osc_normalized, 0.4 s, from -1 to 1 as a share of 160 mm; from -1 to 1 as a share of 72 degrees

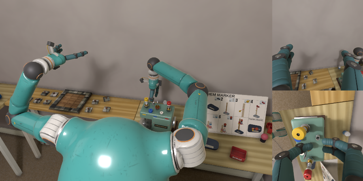R 575 -34 210, 0 -1 -100, 100 -6 0, 21, tips 0 -20 130, 12 18 130, -12 19 130. L 416 342 567, 98 -17 -7, -17 -99 -2, 126, tips 0 75 145, 12 -74 147, -12 -74 147. Base. Camera -401 -199 985, 78 22 -59, 24 -97 -4

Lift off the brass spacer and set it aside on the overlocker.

[-0.066, -0.050, 0.172, 0.000, 0.000, 0.000, 0.62, 0.000, -0.014, 0.005, 0.000, 0.014, 0.000, 0.000, 0.000, 0.000, 0.000, 0.000, 0.000, 0.000, 0.000, 0.000, -1.00, 0.000, 0.000, 0.000, 0.000, 0.000, 0.000, 0.000, 0.000, 0.000, 0.000, 0.000, 0.000]
